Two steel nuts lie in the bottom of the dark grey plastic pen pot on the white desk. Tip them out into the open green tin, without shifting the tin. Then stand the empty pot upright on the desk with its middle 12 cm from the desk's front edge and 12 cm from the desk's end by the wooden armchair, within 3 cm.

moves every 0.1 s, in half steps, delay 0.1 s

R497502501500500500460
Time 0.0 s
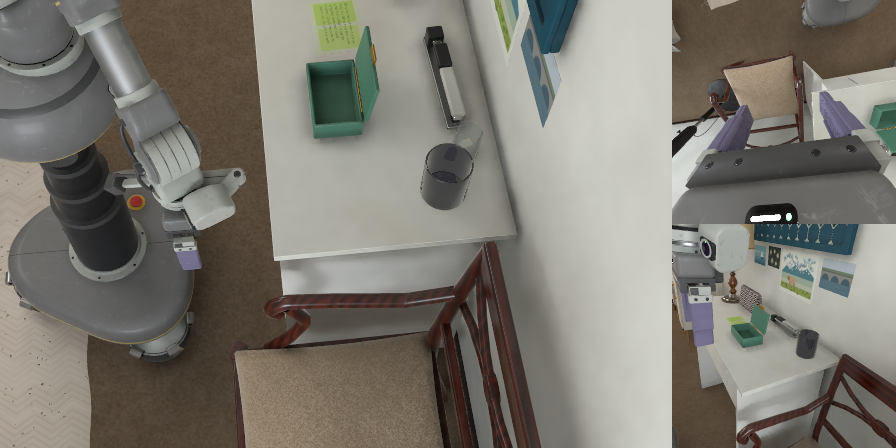C562 R445804408500600500490500599094e401694464

R507506508500500500460
R523512518501500498460
R550522535500502491500
R573532551499504484500
R592538562499508475473
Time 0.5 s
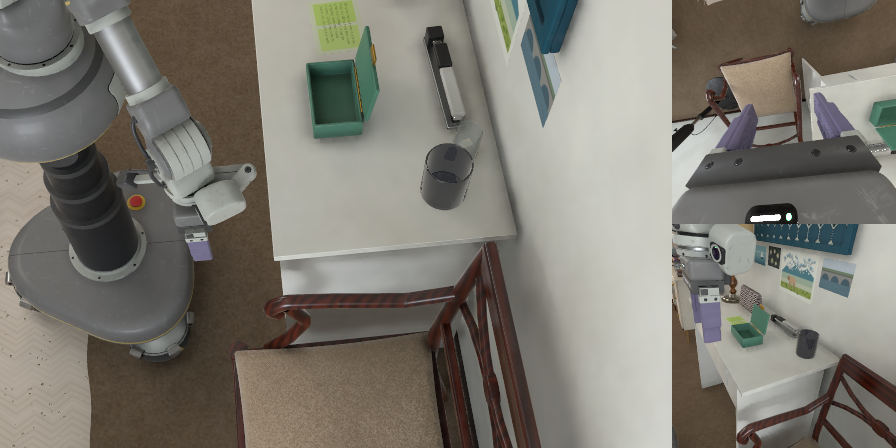C562 R452807413503600500491501600058e403695465

R602542569500508467500
R607542569500510462500
R608542570499510460500
R608540570499512460500
R610540571500512458500
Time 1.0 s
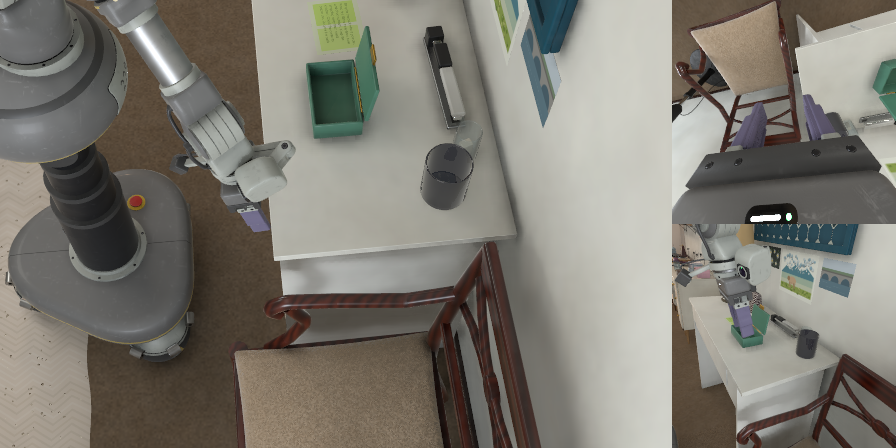C562 R476816428528596498498503600052e407698464

R607540569500512458500
R607540567500512458500
R607540569500512458500
R607540567500512458500
R607538567499512457500
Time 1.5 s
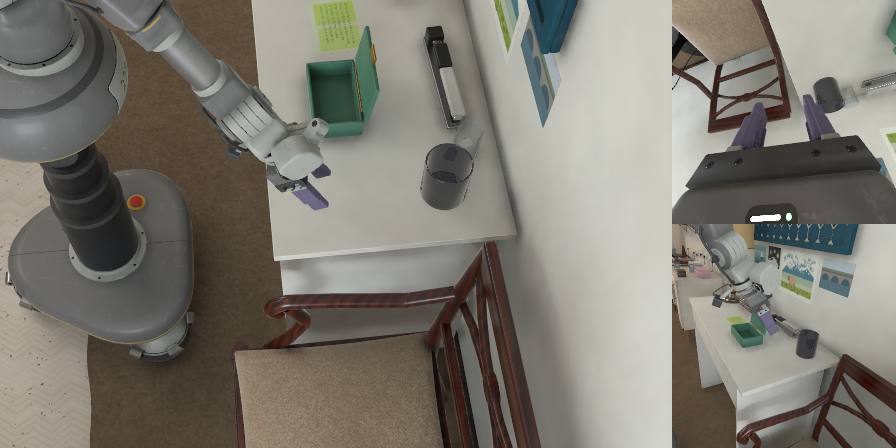C562 R500825443554584494508503600052e411708455

R606538565499512455500
R606540565499510457500
R606542560499510464500
R604546557500506473500e590618517
R598548554e594604541
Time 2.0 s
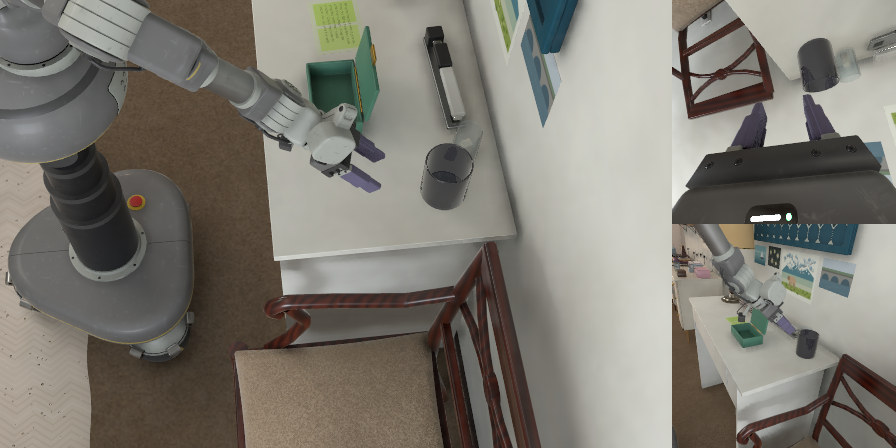C562 R521832454573568488515501599052e419725447

R583548540e587590551
R562540523e572570553
R538528509e554552544
R516514503e536536531
Re526524524
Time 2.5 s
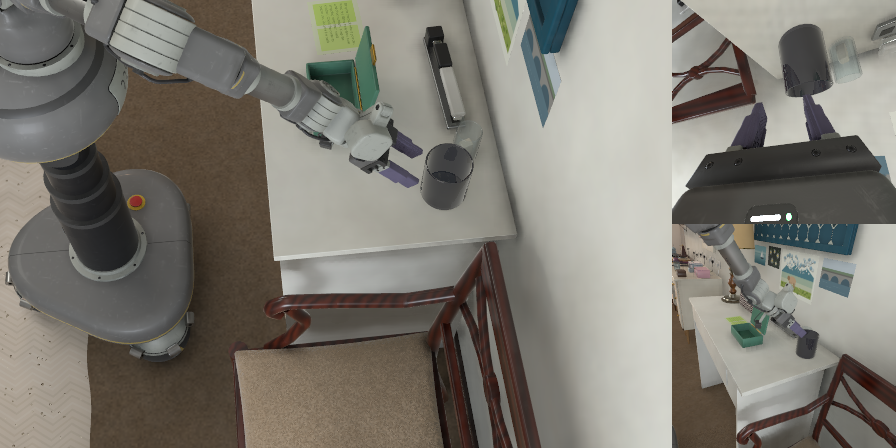C562 R537841461576564488516500599052e432740453

hold
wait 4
R492502498
hold
hold
R495502497
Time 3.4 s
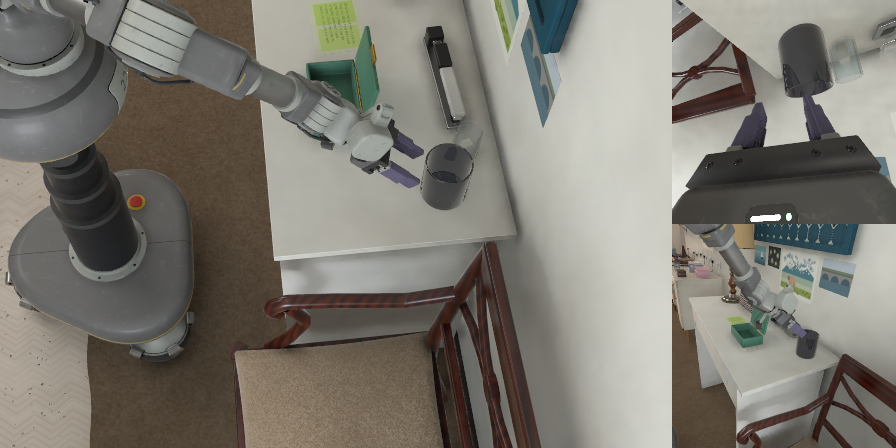C562 R537841461576564488516500599052e432741453

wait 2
R511510501
R528520502
R547534503
R557544501499502502500
R559548497
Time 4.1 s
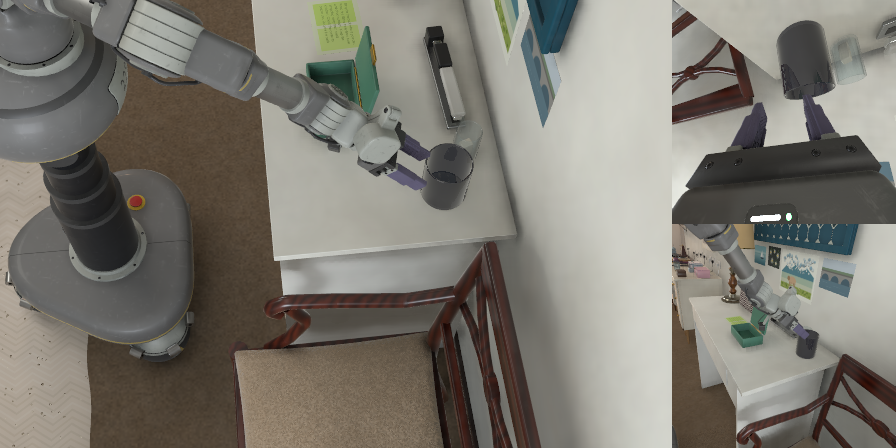C562 R542844461576564488516500599052e435744455

R555548496
R543544494500502500500
R532538493
R520530494
R514524494
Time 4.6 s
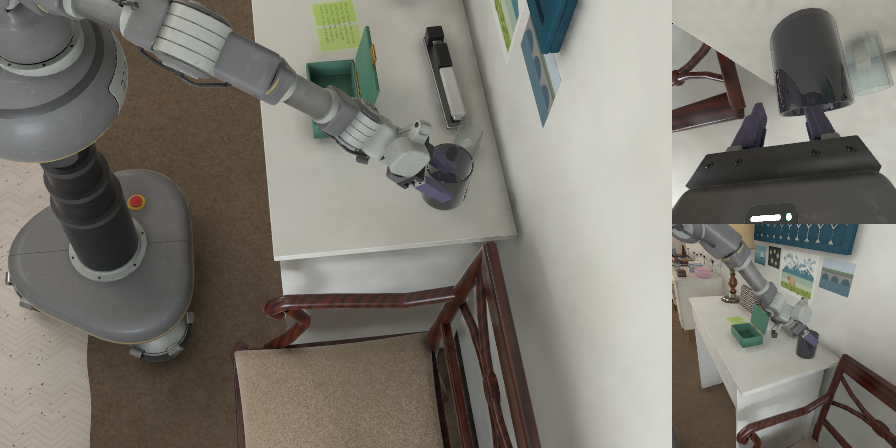C562 R554853460575565487517500599052e443756464

hold
R495510496
hold
R488506497502502501460
R488504497501500503460
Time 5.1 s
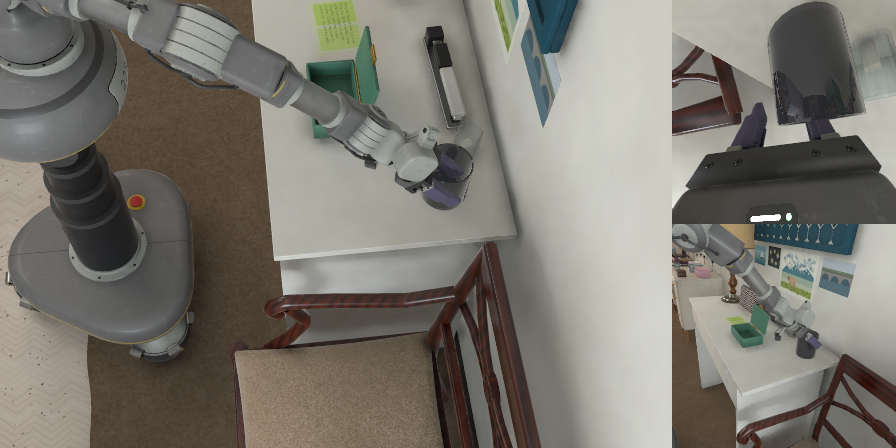C562 R557856460575564487517500599052e445761467

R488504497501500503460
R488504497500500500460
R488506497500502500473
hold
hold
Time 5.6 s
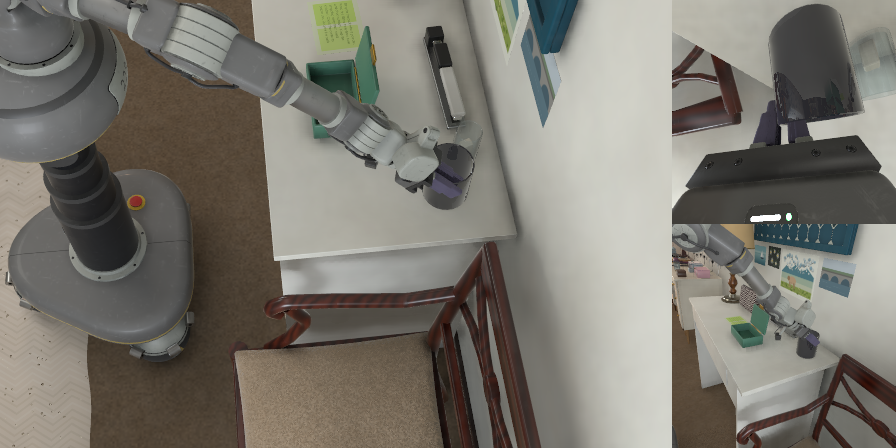C562 R557855460575565487517500599015e445761467

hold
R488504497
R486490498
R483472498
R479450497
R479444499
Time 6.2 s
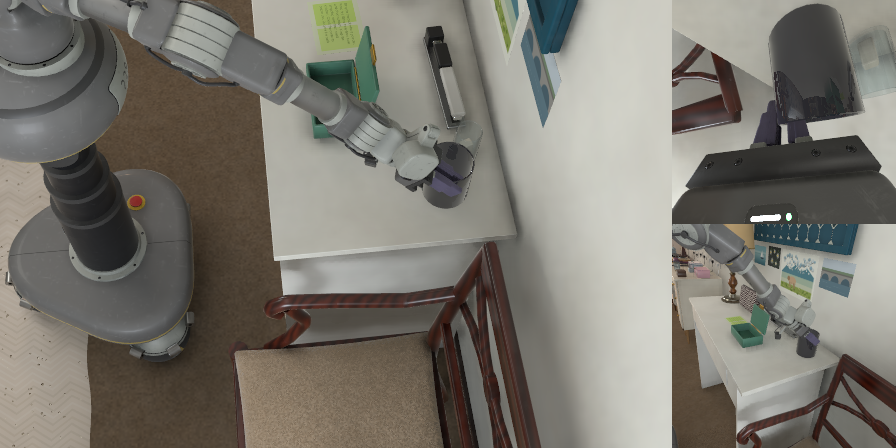C562 R557853460575565487517500599014e445758467

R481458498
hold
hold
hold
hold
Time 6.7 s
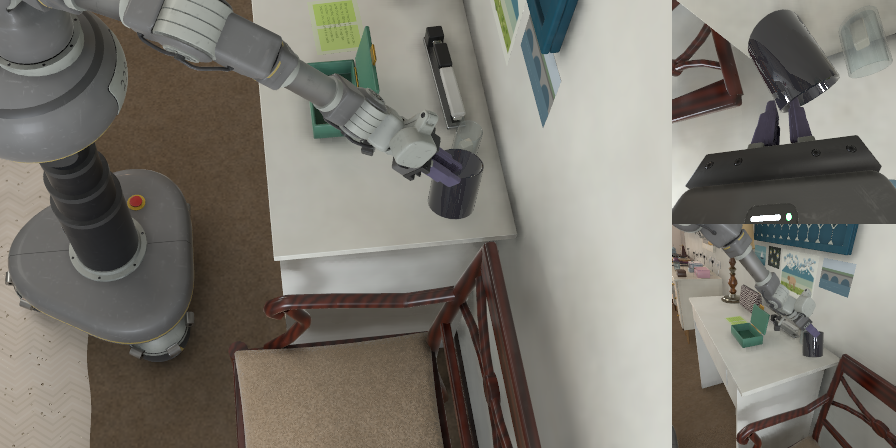C562 R556845460575565487517500599018e443749467

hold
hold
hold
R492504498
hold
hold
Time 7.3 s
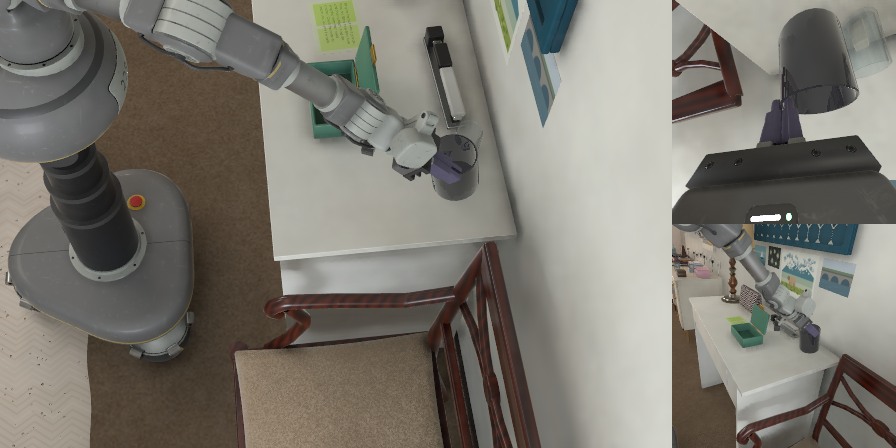C562 R556845460575565487517500599004e443750467

hold
R487510496500500504500
R484516492497500510500
R480520490498500514500
R481516489497502516500
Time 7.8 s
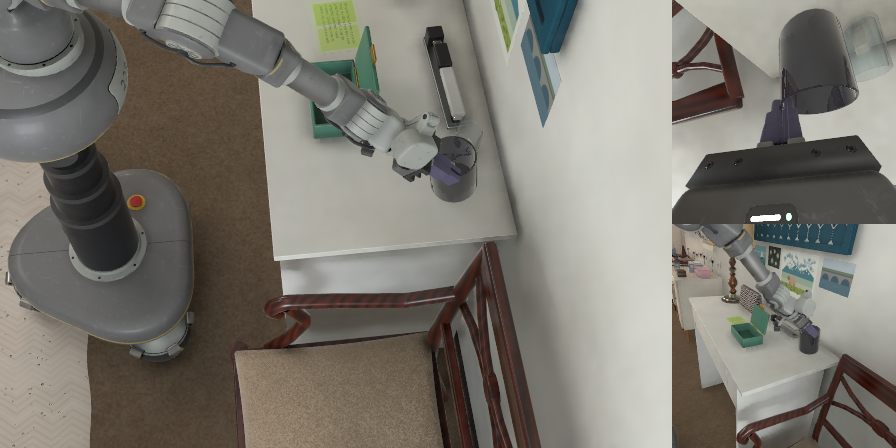C562 R555847460572568487516502599004e445749470

R478516490497502516500
R480514490495502515500
R481516489497502512500
R483518490498502508540
R483516490500502504540
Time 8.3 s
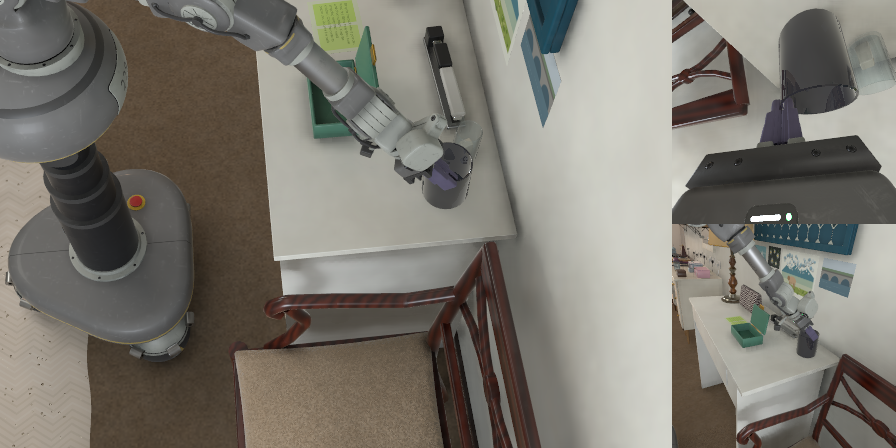C562 R554850458565575485516505599004e449748481

R484512492500502500540
R486508493500502500540
R486508493500502500540
R487506494500502500536
hold
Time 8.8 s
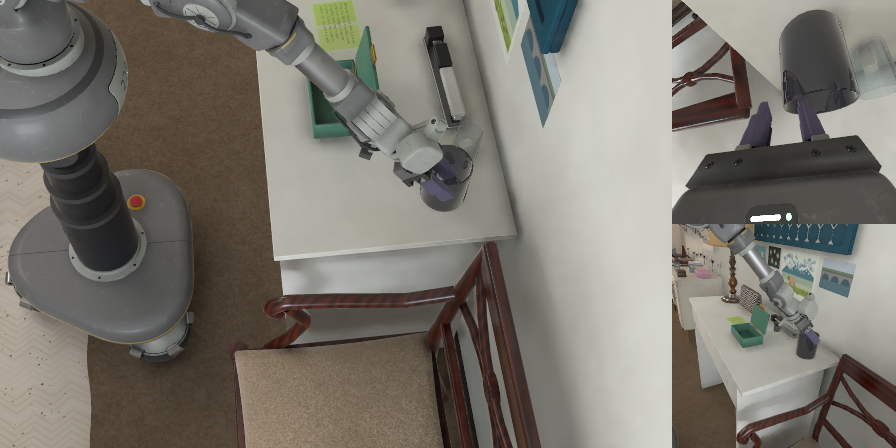C562 R553851458565575485516506598044e449748481

hold
hold
R489504495500500500500
R489506495
R492514498503500495500
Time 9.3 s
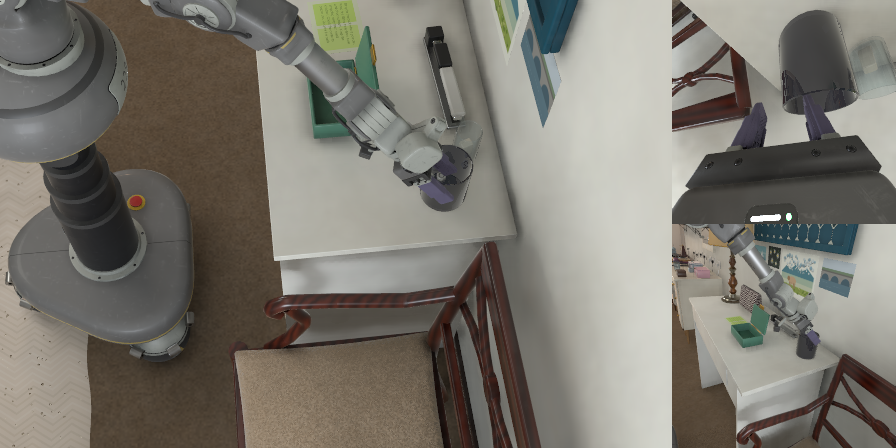C562 R553850458565575485516506598052e449748481

R496520500503500488500
R497526501503500484500
R503524499504500482500e492580456
R504522502504500482500
R504518500504500482500
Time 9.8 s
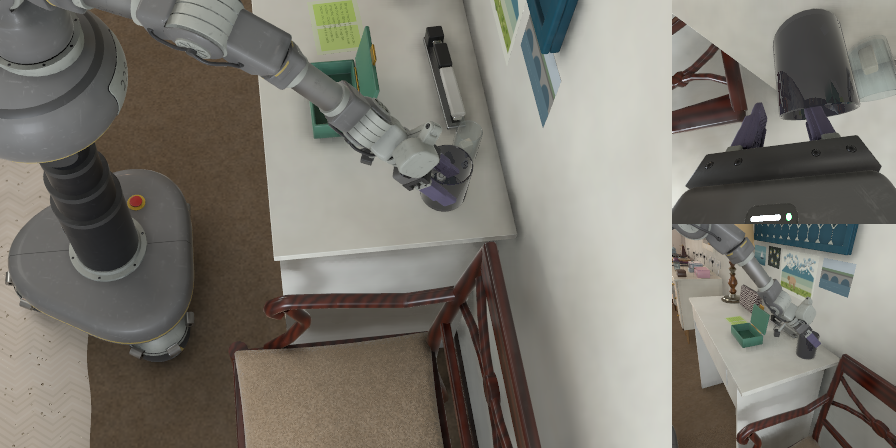C562 R555854459571569486516503599052e447754472

hold
R495508497
hold
R492502498501500498460
R490504497501500498460
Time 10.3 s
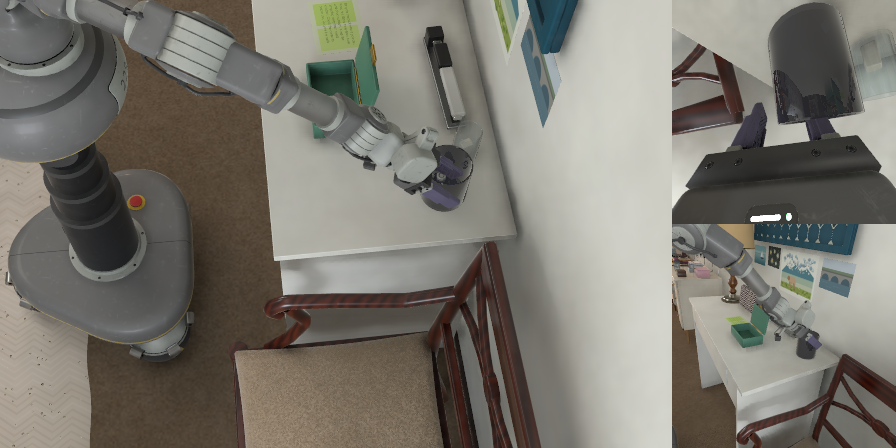C562 R557855459576564487516500599052e443762464

R488504497500502500460
hold
R487504498501502503460
R487506498502500501471
hold
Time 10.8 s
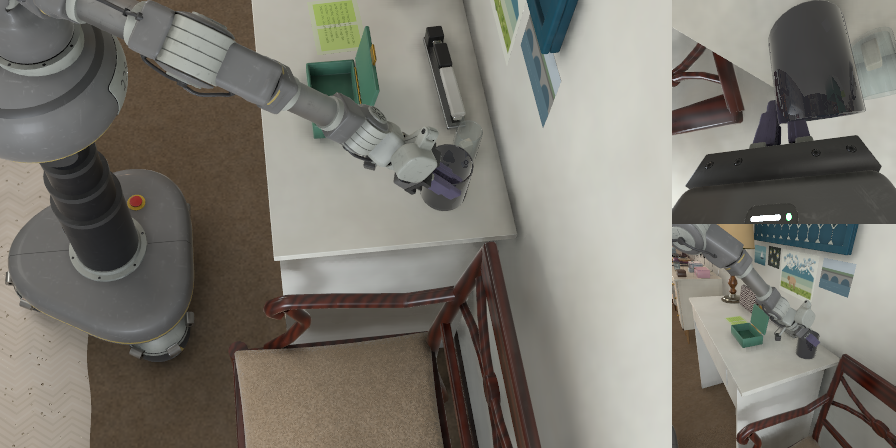C562 R557855459576564487516500599015e443762464

R488506497500500500500
hold
hold
R489504499
R487490500
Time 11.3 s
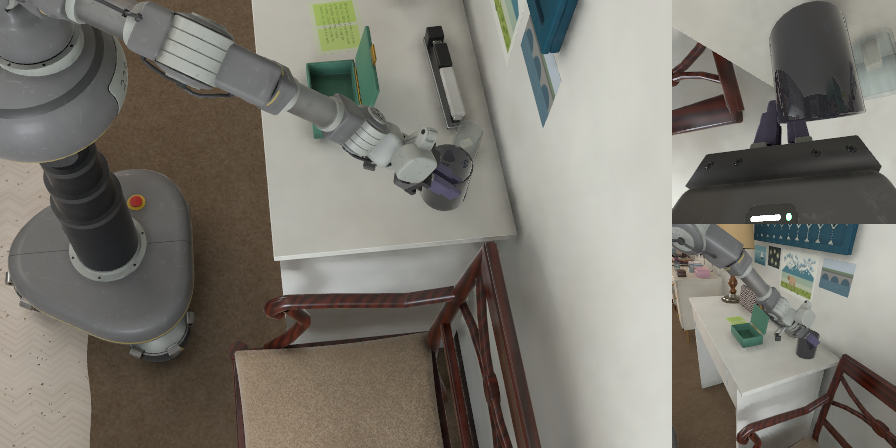C562 R557855459576564487516500599014e443762464

R482472500
R479450499
R477442498
R483458498
R487480498
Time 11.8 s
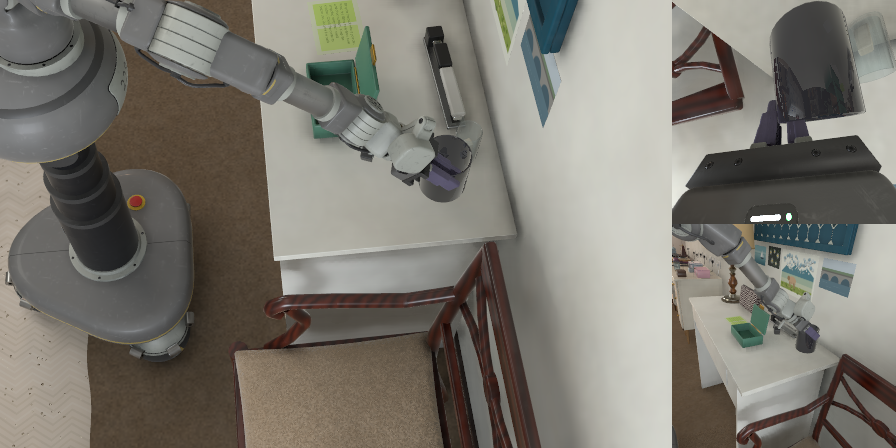C562 R555845459576564487516500599014e441752462

hold
hold
hold
R470500501502502501500
R446496505503502504500
R408490511511504510500e483462485
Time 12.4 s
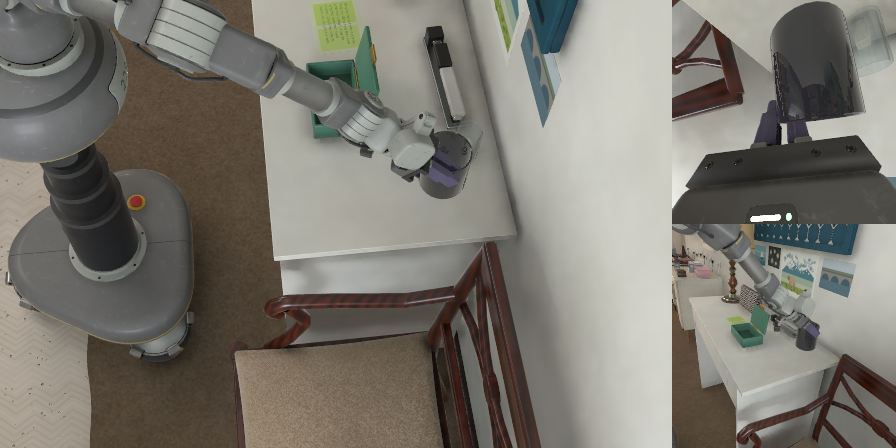C562 R554844460576564487516500599014e440749461

R385488513517506519500e481440493
R377494516525510527500e490426520
R382500519528514534500e510420558
R392506521528516538500e527422595
R399504525530516539500
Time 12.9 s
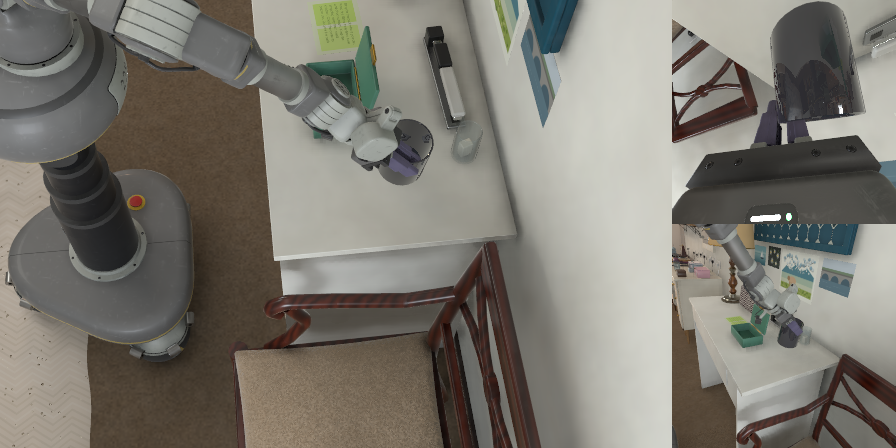C562 R532842464565576493523489597014e433731459

R409502527531516537500
R415498532532516535500e554456659
R422498538529516536500e553476657
R425498544529514536500e548494639
R430502548527514535500e543512614
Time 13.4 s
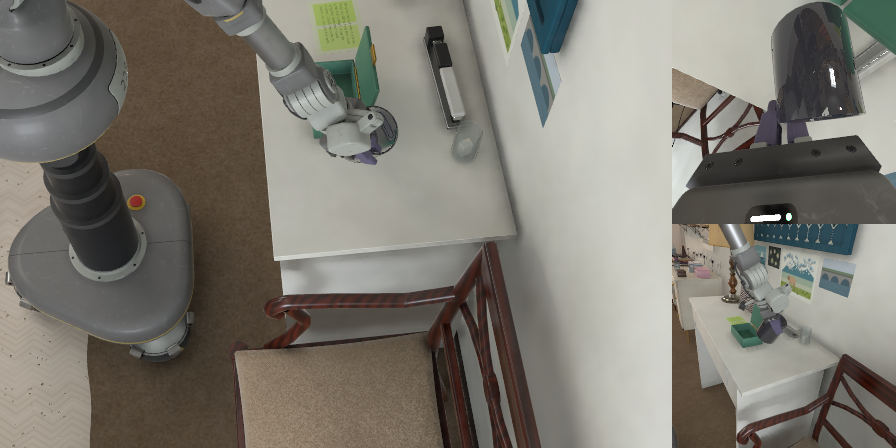C562 R516842470545589505536476590014e437719477

R435506553529514536500e537522589
R440510560529514536500
R442514565529514536500
R448516570529514536500
R451516574529514536500
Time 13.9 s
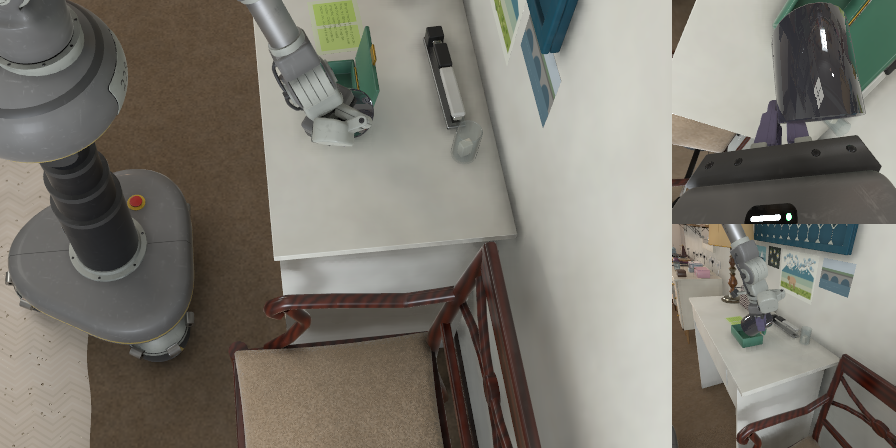C562 R502843483520595524554469578013e442719494

R456518577531514537500
R460520578532514535500
R464520578530514534500
R467518577530514534500
R469516574530514534500
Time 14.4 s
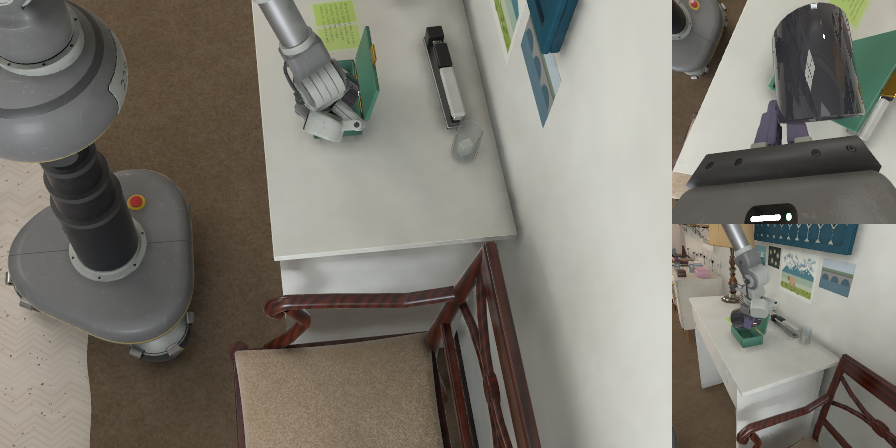C562 R495847498501591541568469566013e445724498

R471514568530514534500
R474512563530514534500
R478510560530514534500
R480508555530514534500
R483504549531514533500
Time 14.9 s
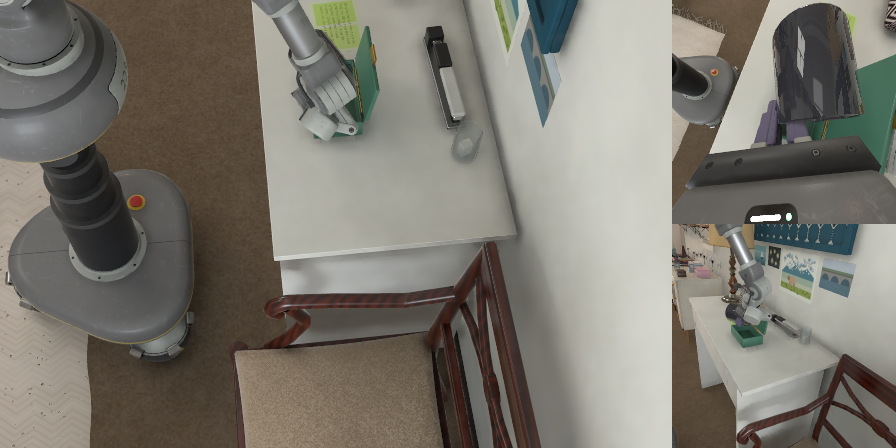C562 R489850514483576563583477551013e450736497

R484502541531514533500
R485498535529514532500
R489496528527514531500
R491494522525512527500
R494494517524510525500
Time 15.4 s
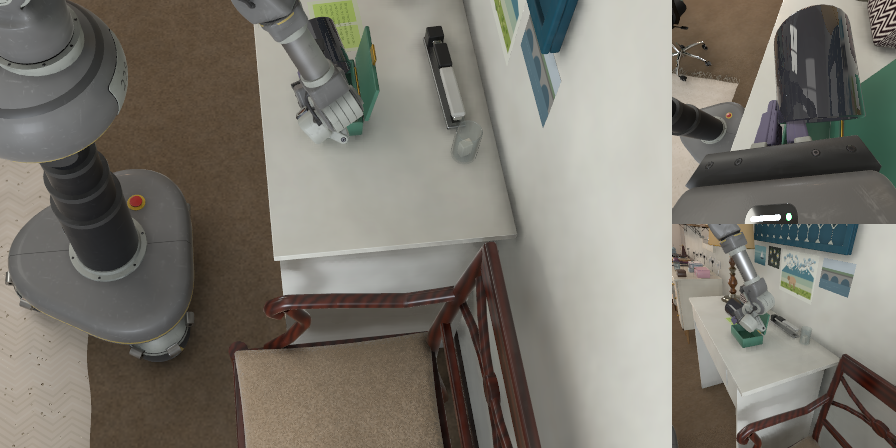C562 R487850522475558578591488539013e452746494

R494494513522510524500
R495494511522510524500
R496494509522510524500
R497496507519510520500
R497500505515508516500
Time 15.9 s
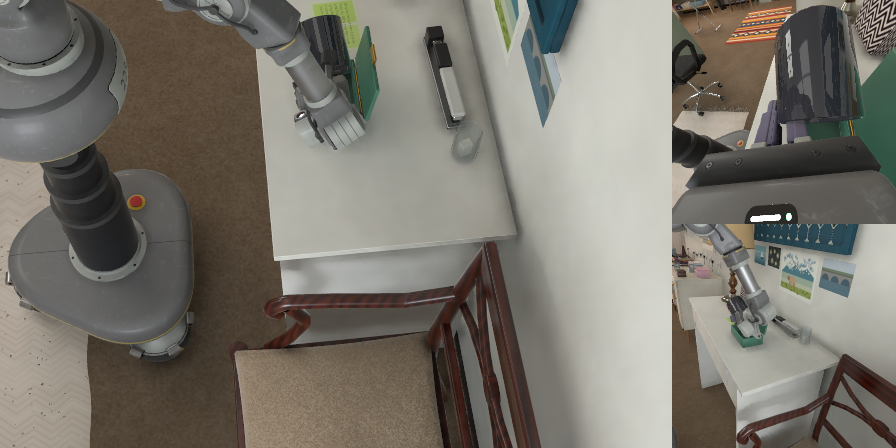C562 R487849525472537589595501530013e453757488

R498500504509506509500
R497502501505502504500
hold
hold
hold
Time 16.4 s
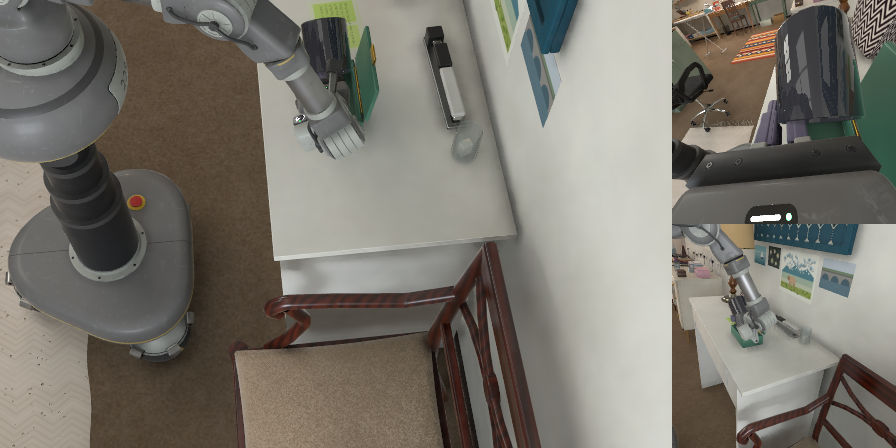C562 R487849526472531591596505527013e452760487

hold
hold
R498492481498498495500
R499484462494496490500
R500480445485492481500e501492503
R501482443479488474500e499478511
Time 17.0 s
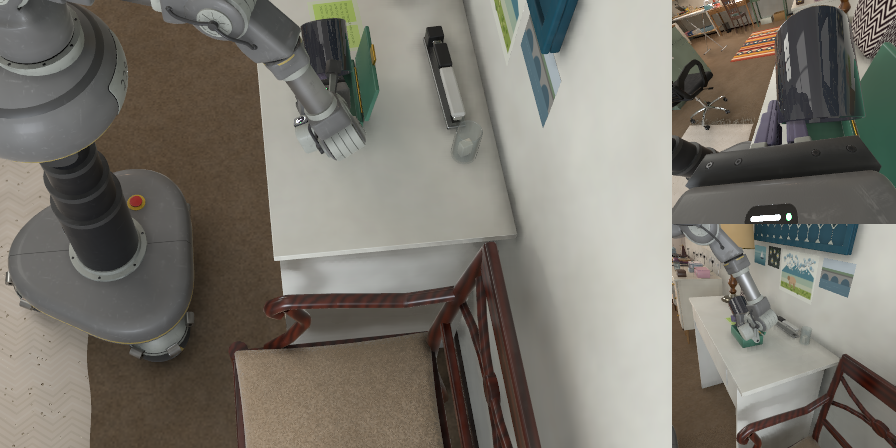C562 R487847522472533590596502529013e452757486

R500488449474484467500
R501492452473482465500
R503494453471484464500
R504496455471484464500
R504494455470484466500
